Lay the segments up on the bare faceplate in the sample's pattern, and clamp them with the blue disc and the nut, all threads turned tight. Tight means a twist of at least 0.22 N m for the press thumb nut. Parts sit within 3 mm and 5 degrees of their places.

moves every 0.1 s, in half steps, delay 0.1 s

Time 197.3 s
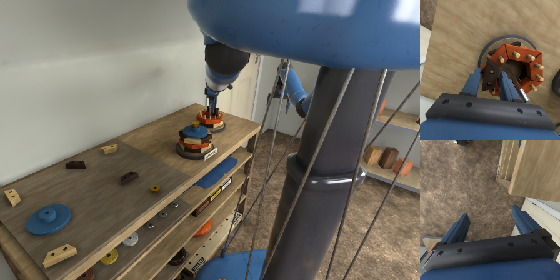C530 R606637569500600500404500528094e615600492 L514636570501600500475500403042e515575490

L411478503500486500500
L417492481498484499500
L440498455500486500500
L454500439499488502503
L447498427501486503500
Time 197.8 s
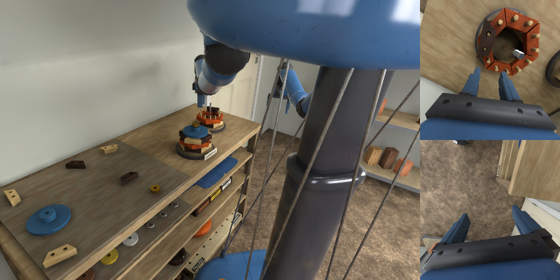C530 R605637569500600500404500528094e615600492 L496634564501600500487500401042e505584484

L436500414503482502500
L424504411504482500500
L412506416506482501503
L408508418505482503500
L410510419505482503500
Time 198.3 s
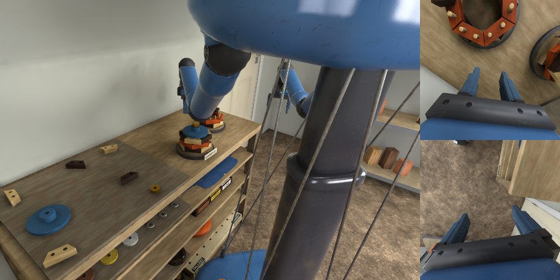C530 R605637569500600500404500528094e615600492 L475634542499600505503505400045e497603465

L411510422505482503500
L411508422504482505500
L409508421504482505500
L410510419503482504500
L410510419499482502500
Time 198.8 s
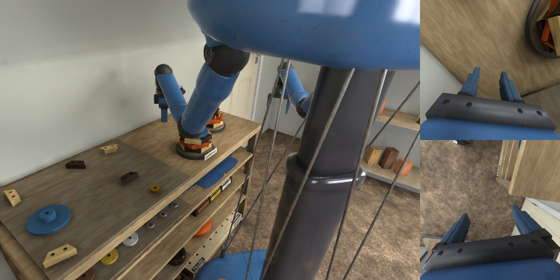C530 R606637569500600500404500528094e615600492 L449637520495599510520510403045e490610450

L410510419496482500500
L412510420496482500500
L413510419494482499500
L413510419495482497500
L413508419496482495500
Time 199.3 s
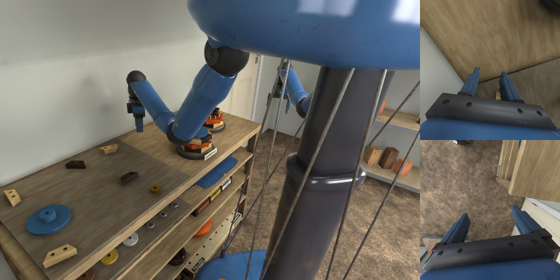C530 R606637569500600500404500528094e615600492 L422640495495600505539506408045e480610442

L414510420494482494500
L419512424493482496500
L437518441495486497500
L458524460497492496500
L480518479
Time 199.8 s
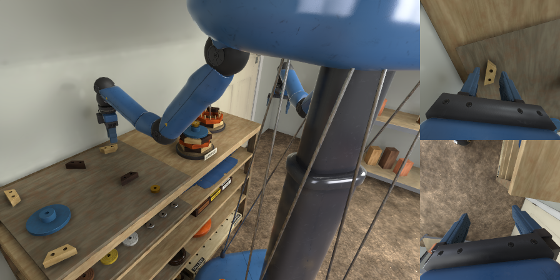C530 R605637569500600500404500528094e615600492 L402645477500600500551500414045e469606437

L494506494
hold
hold
hold
hold
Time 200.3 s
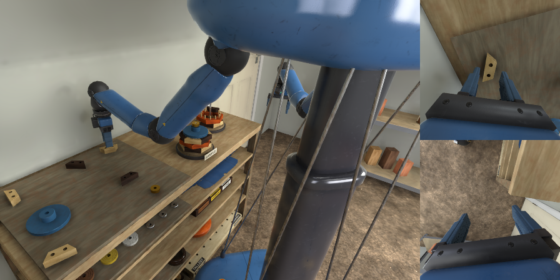C530 R606637569500600500404500528094e615600492 L401646477500600500551500414045e468606437

hold
L500512500
L500526500
L500530500498500499500
L500530500
L500528500
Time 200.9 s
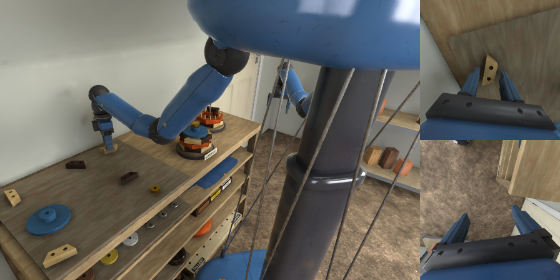C530 R606637569500600500404500528094e615600492 L401652477500600499551499414045e469606437

L502522501
L503512499
L501504498
hold
L500498500500500500460
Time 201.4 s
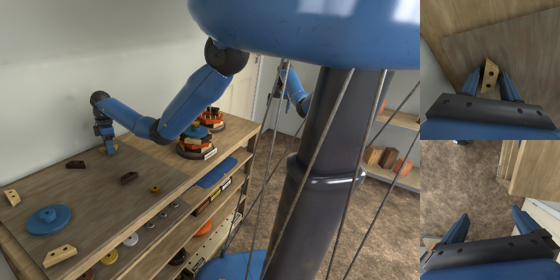C530 R606637569500600500404500528094e615600492 L402655477500600499551499414045e470607437

L500498500500500500460
L500500500500500500460
L500500500
L500498500500500500464
hold
hold
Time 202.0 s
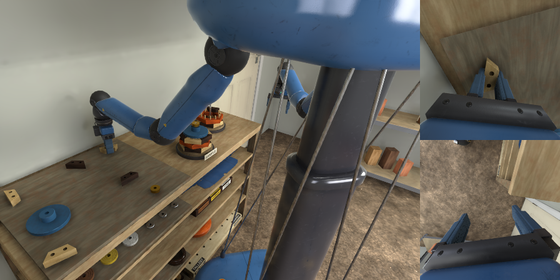C530 R606637569500600500404500528094e615600492 L401655477500600499551499414025e469607437

hold
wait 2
L500476500504500505500
L501452503506500510500
L520440518506508510500
L544438536505518507500
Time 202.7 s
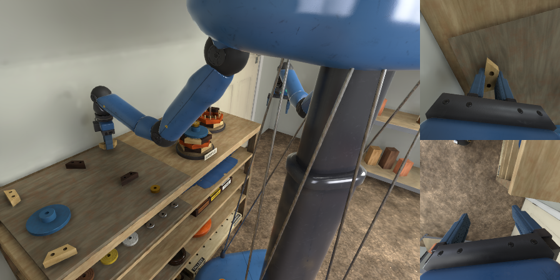C530 R605637569500600500404500528094e615600492 L404645480494600504547506412025e472608436

L569456553503528506500
L584476566502536505500
L590484572502538505500
L590484572504538505500
L591486570506538506500
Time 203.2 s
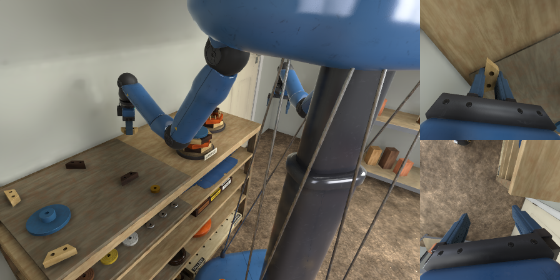C530 R606637569500600500404500528094e615600492 L426639496490599508518510402025e484613440

L590486572506538506500
L592486573504538505500
L593484571504538505500
L594486569503538504500
L595486567502538501500
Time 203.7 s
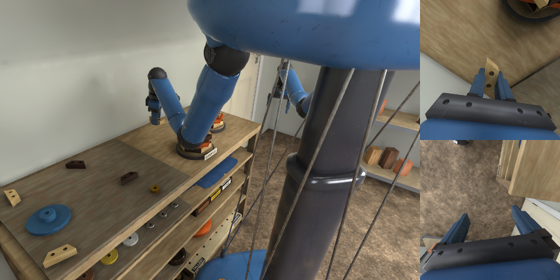C530 R606637569500600500404500528094e615600492 L452635516489598516481514403025e494614446

L596486566502538501500
L598488562503538502500
L604490556503540504500
L606490548501540503500
L609494539499538502500
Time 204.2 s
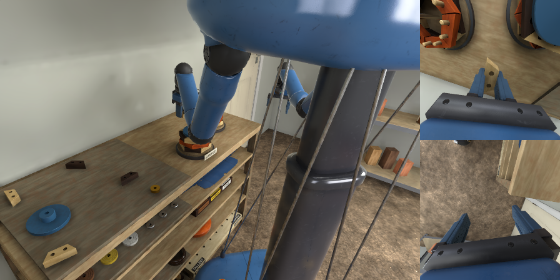C530 R606637569500600500404500528094e615600492 L481632532493598520445514417025e504612453

L613498532500538500500
L615498528497538501500
L612498529495538502500
L611500535491538500500
L604500543487538499500
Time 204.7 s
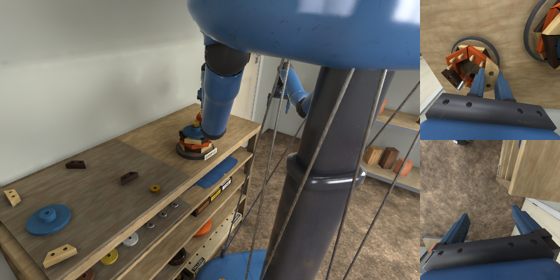C530 R606637569500600500404500528094e615600492 L515632542500599516417509445025e515609459

L579500563485540503500
L550500583485542503500
L518502579483536502500
L494504563484526500500
L488504534491512500500
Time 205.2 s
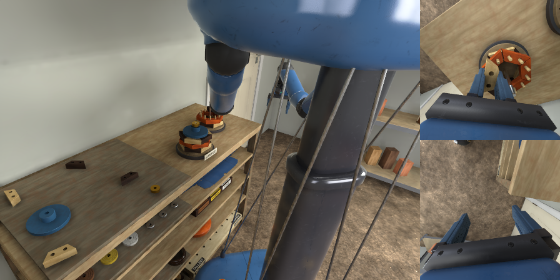C530 R606637569500600500404500528094e615600492 L524633561501600499404500474025e520589481

L492500509
L496498500
hold
hold
hold
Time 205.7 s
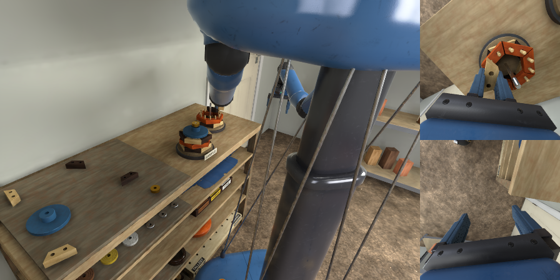C530 R606637569500600500404500528094e615600492 L524633561500600499404500473025e520587483

hold
hold
hold
hold
L501506498
L501514498
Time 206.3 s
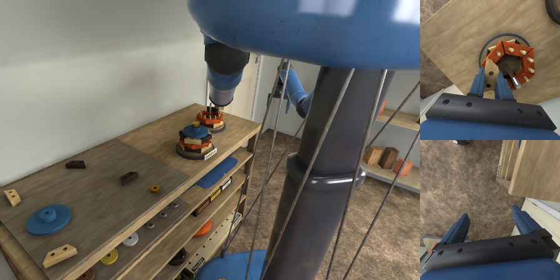C530 R606637569500600500404500528094e615600492 L524633561500600499404500473025e520587483

L500516500
L500514500
L500514500
L500518500
L501530498498500499500
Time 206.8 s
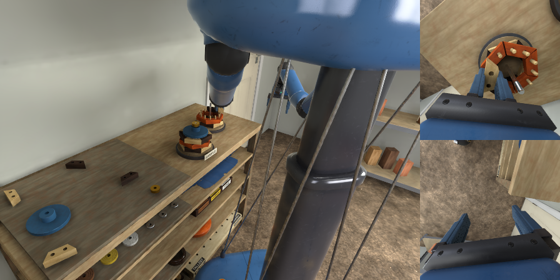C530 R606637568500600500404500528094e615600492 L524636561500600500404500473025e520587482

L501542498
L500538500
hold
L500532500
hold
L500530500
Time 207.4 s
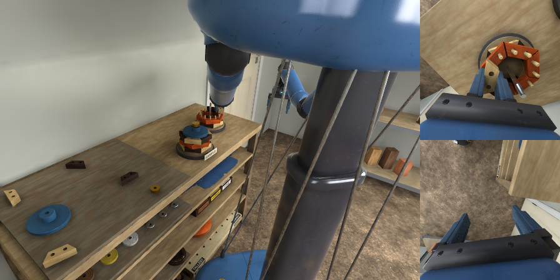C530 R606637568500600501404500528094e615600492 L524638561500600500404500473025e520587482

L500516500493502496500
L500500500489502496500
L498486499489500496500
L498476499490500497500
L499478497
hold
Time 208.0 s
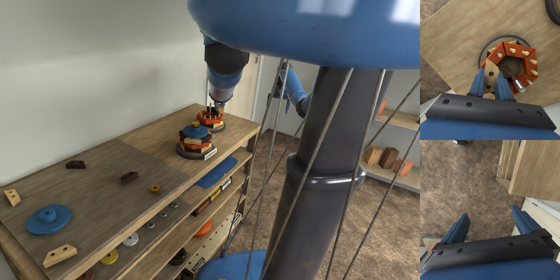C530 R606637569500600500404500528094e615600492 L524634561502600492403500474025e519582486

hold
hold
hold
hold
L500498500
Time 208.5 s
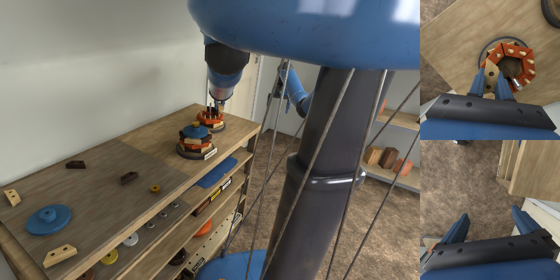C530 R606637569500600500404500528094e615600492 L524634561502600492404500474025e519582486

hold
hold
hold
L502504497
L503506495
